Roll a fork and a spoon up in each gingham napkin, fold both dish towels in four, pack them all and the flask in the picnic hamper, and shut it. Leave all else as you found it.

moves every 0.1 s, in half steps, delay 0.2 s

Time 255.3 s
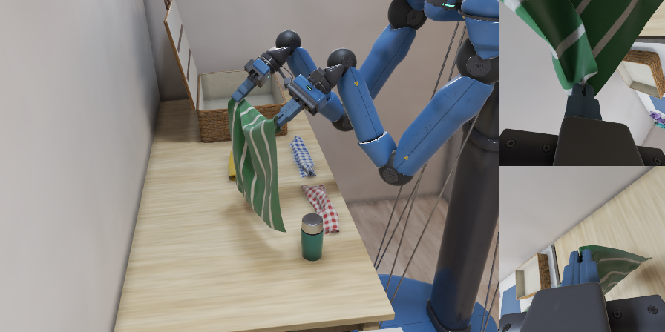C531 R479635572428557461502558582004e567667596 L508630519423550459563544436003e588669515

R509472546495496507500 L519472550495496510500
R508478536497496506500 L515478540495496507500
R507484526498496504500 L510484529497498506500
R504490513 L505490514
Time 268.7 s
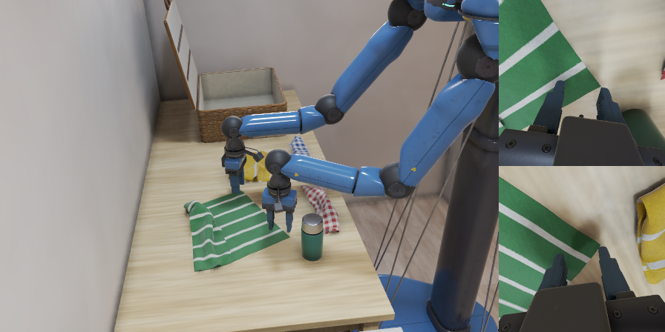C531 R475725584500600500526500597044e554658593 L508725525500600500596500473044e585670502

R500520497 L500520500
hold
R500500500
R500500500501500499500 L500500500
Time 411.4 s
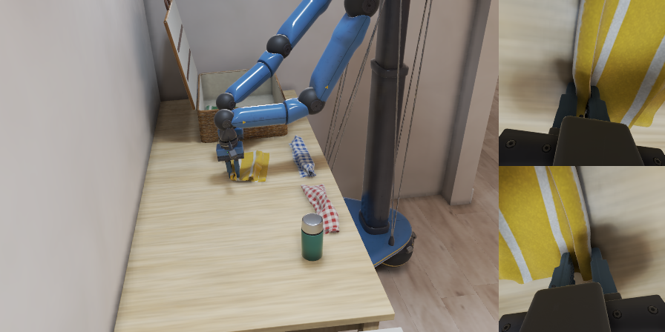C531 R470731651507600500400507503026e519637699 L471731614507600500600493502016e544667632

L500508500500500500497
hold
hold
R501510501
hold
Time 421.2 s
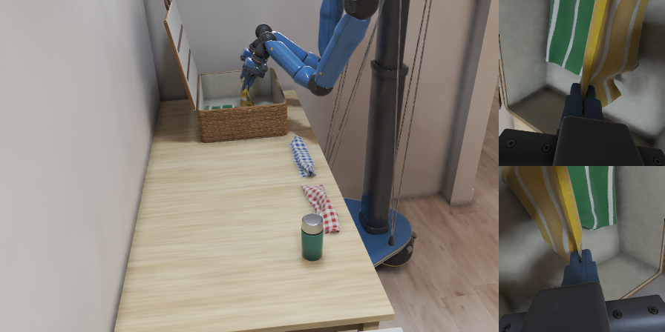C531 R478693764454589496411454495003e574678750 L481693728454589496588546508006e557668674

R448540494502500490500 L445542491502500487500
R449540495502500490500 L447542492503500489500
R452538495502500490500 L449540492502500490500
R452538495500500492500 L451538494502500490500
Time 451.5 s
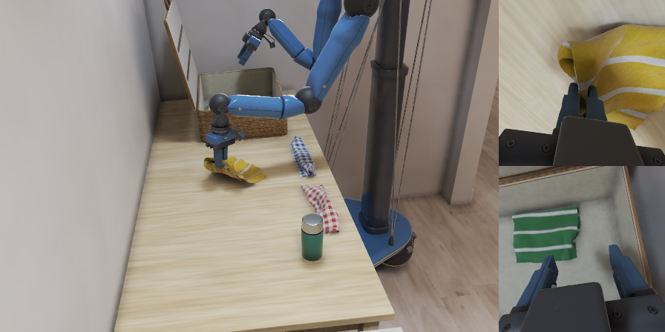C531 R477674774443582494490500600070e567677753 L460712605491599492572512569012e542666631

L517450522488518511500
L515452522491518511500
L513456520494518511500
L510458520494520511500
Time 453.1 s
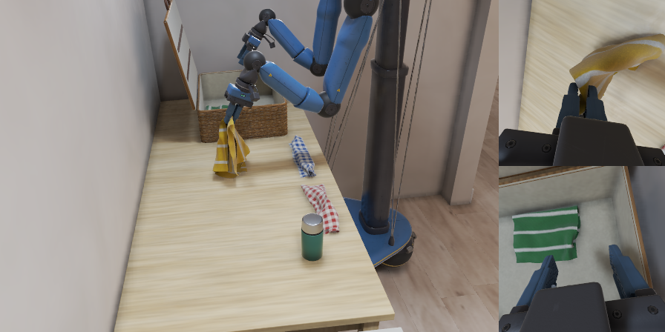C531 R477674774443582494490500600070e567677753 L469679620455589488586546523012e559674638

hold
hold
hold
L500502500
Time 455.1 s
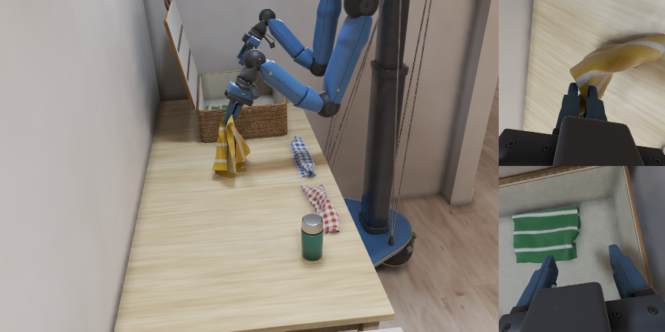C531 R477674774443582495490500600070e567677753 L469677621454588485586548519012e559674639

L502466523479508503500
L501468521479508503500
L501470521477510505500
L501472521477510505500
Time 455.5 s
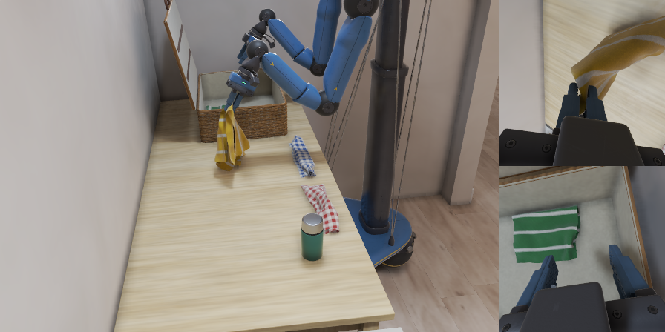C531 R477674774443582495490500600070e567677753 L469670626451583474585552506012e558674642

L501474521479508503500
L501476521479510503500
L502478523479512503500
L503480521479510503500
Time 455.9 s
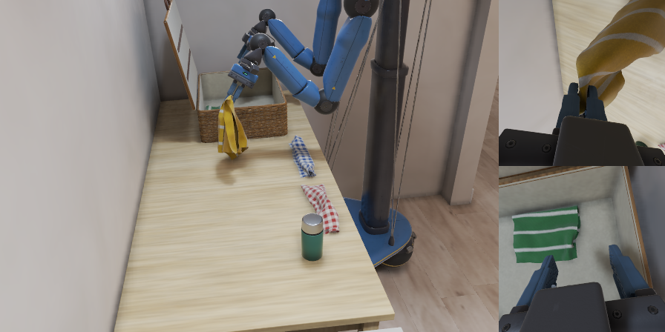C531 R477674774443582495490500600070e567677753 L469664631446576464583554491012e558674645

L501480521480510505500
L501480521480512505500
L501482521479512503500
L501484521479512503500
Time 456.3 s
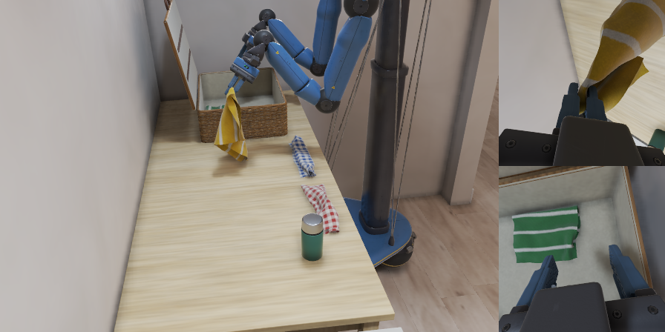C531 R477674774443582495490500600070e567677753 L470659636441568457580554475012e560674648

L502486523480512505500
L501488521481512503500
L501488518484510504500
L499492514487508504500
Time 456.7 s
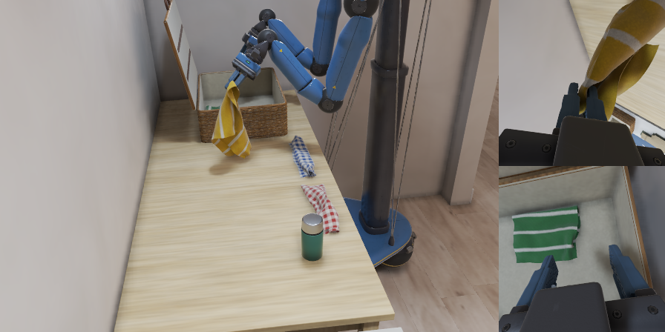C531 R477674774443582495490500600070e567677753 L470655641435559453576551459012e564675650

L500494511490506501500
L500498506494502500500
hold
hold
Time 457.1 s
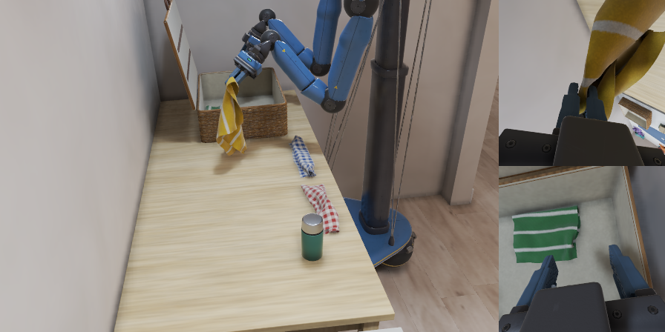C531 R477674774443582494490500600070e567677753 L470653644431553451572548450012e566675650

hold
hold
hold
hold
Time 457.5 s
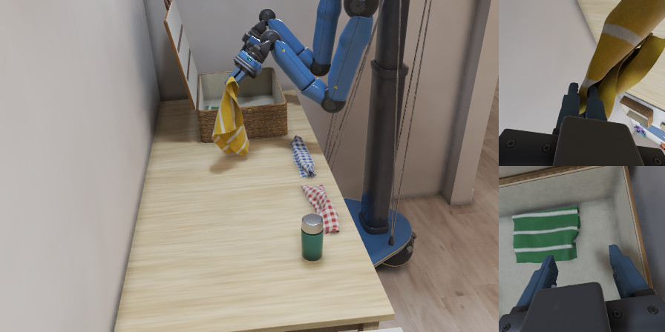C531 R477674774443582494490500600070e567677753 L470654644431553451572547449012e566675650

hold
hold
hold
hold
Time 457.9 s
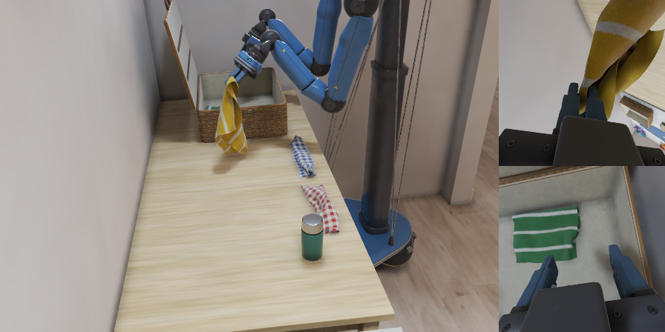C531 R477674774443582494490500600070e567677753 L470654644431553451572547449012e566675650

hold
hold
hold
hold
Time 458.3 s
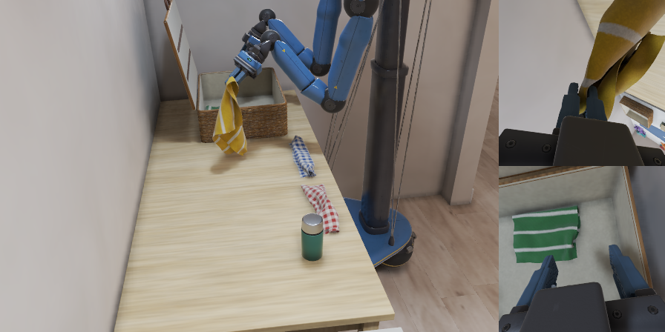C531 R477674774443582494490500600070e567677753 L470654644431553451572547449012e566675650

hold
hold
hold
hold
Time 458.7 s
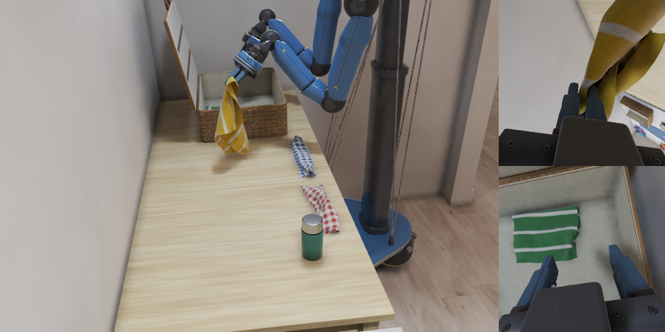C531 R477674774443582494490500600070e567677753 L470654644431553451572547449012e566675650

hold
hold
hold
hold
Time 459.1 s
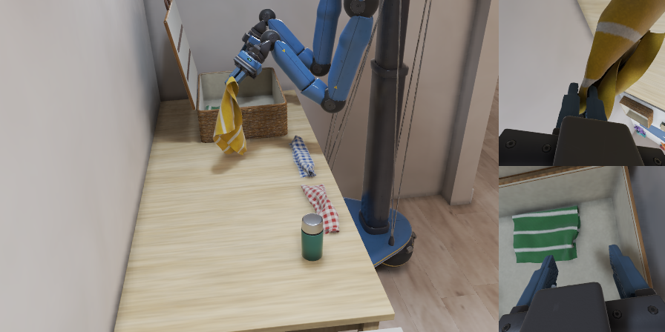C531 R477674774443582494490500600070e567677753 L470654644431553451572547449012e566675650

hold
hold
hold
hold
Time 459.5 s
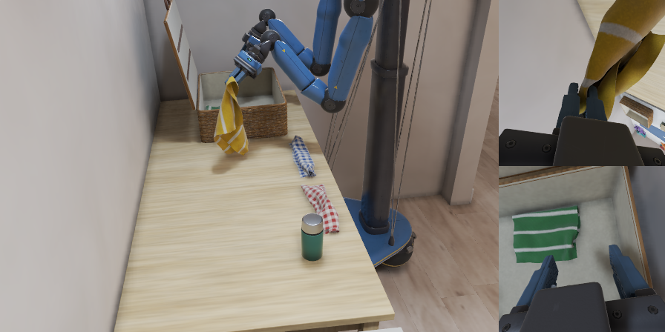C531 R477674774443582494490500600070e567677753 L470654644431553451572547449012e566675650

hold
hold
hold
hold
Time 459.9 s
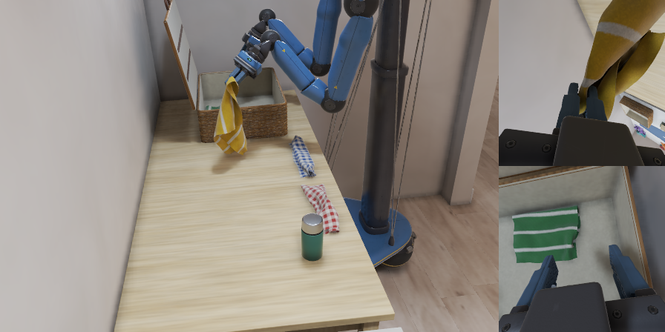C531 R477674774443582494490500600070e567677753 L470654644431553451572547449012e566675650

hold
hold
hold
hold
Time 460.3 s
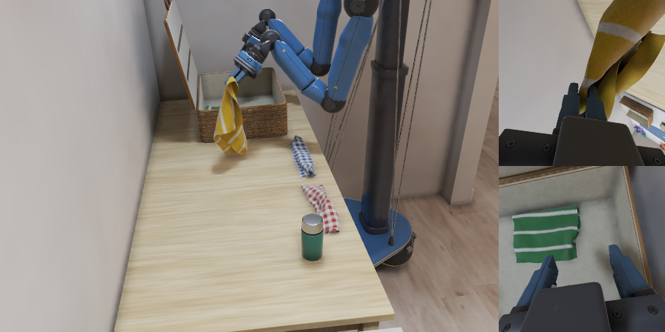C531 R477674774443582494490500600070e567677753 L470654644431553451572547449012e566675650

hold
hold
hold
hold
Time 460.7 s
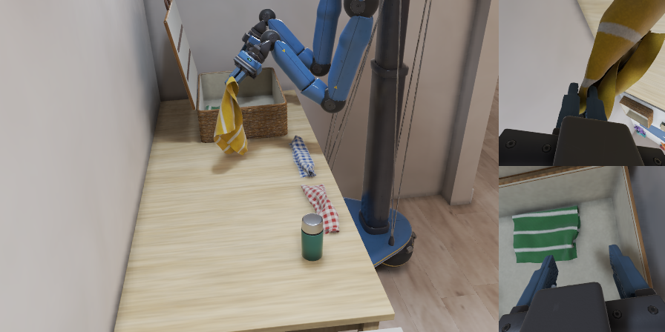C531 R477674774443582494490500600070e567677753 L470654644431553451572547449012e566675650

hold
L506498483500502497500
L510498464502504496500
L515498445500506494500
L520498433500508492500
L521500429500508492500
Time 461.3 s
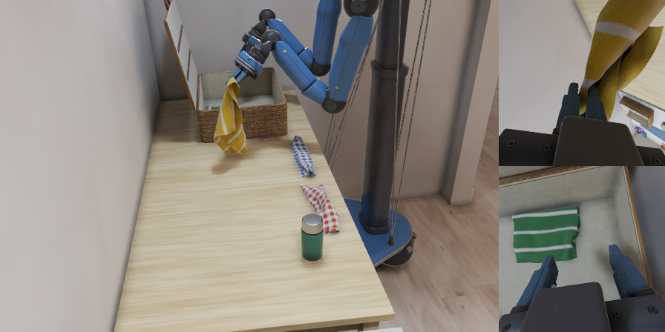C531 R477674774443582494490500600070e567677753 L471653641431554452572546448012e567676649

L521500429502506493500
L523500430500506492500
L526500430500508492500
L527502432502506490500
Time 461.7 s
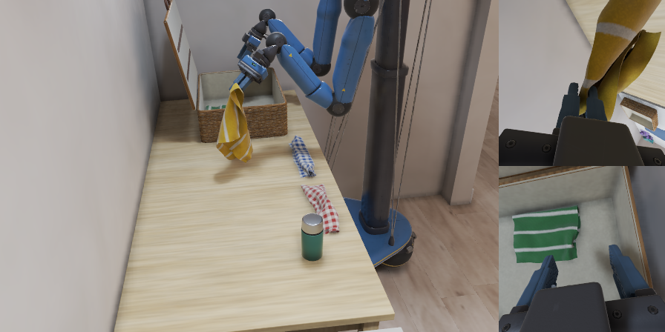C531 R477674774443582494490500600070e567677753 L475653625432559457572542445012e570677644

L527504432502504490500
L530506432499504490500
L531506433499504490500
L531508439500504492500
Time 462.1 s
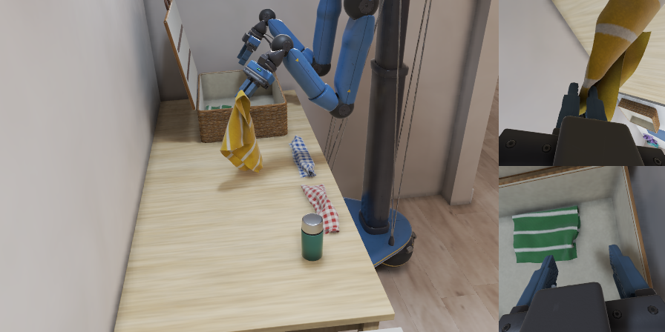C531 R477674774443582494490500600070e567677753 L481654610434564461572538441011e571677640

L528508447500504492500
L523506457499504493500
L517504468500502494500
L509502483
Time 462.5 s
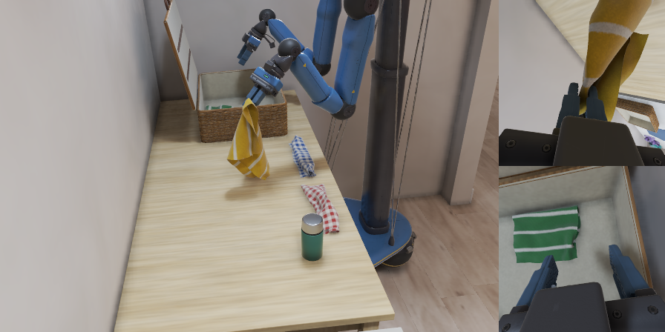C531 R477674774443582494490500600070e567677753 L487656596437568463572533439011e572677637

hold
hold
hold
hold
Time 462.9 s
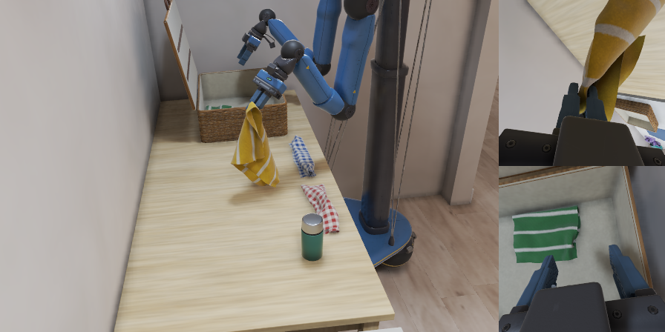C531 R477674774443582494490500600070e567677753 L490657592438570464572531438011e572677636

hold
hold
hold
hold
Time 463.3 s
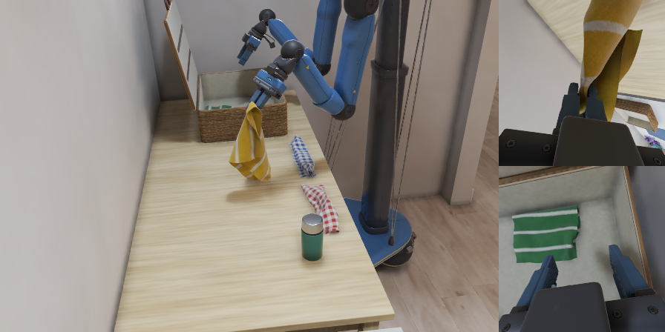C531 R477674774443582494490500600070e567677753 L490657592438570464572531438011e572677636

hold
hold
hold
hold
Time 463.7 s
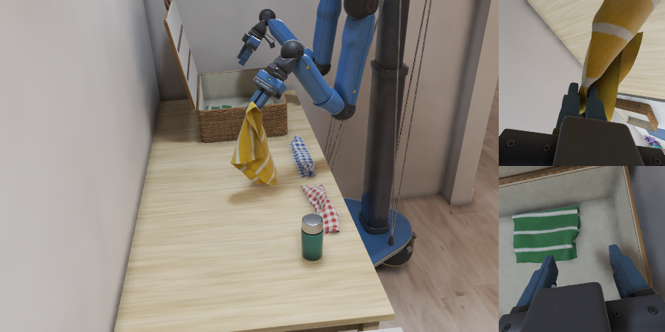C531 R477674774443582494490500600070e567677753 L490657592438570464572531438011e572677636

hold
hold
hold
hold
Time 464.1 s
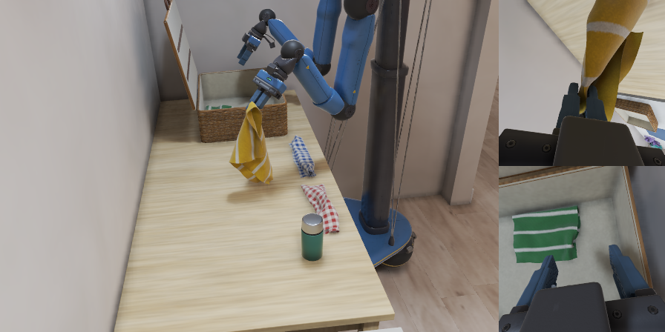C531 R477674774443582494490500600070e567677753 L490657592438570464572531438011e572677636

hold
hold
hold
hold
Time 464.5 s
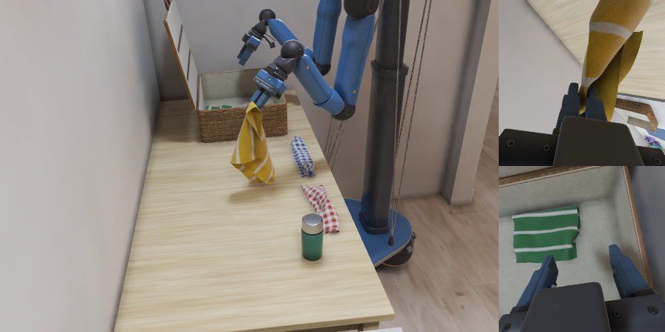C531 R477674774443582494490500600070e567677753 L490657592438570464572531438011e572677636

hold
hold
hold
hold
